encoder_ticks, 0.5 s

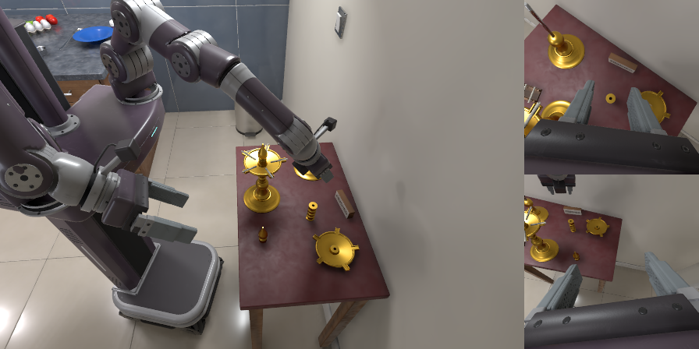R joints 30 -19 30 143 109 38 10, 367 -217 380, 74 24 -63, 51 -82 28, 94. L joints -22 41 54 24 140 -55 85, 620 87 233, 37 41 -83, 67 -74 -7, 50. Torso joints 808. Base. Camera 554 -465 795, -12 66 -74, 98 19 1
2390,1837,2386,3679,3286,2476,2166,94,1796,2516,2666,2319,3644,1421,3016,50,808,0,0,2048

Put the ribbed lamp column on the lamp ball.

2392,1838,2377,3681,3275,2476,2177,94,1695,2702,2738,2217,3336,1440,3402,50,806,0,0,2048
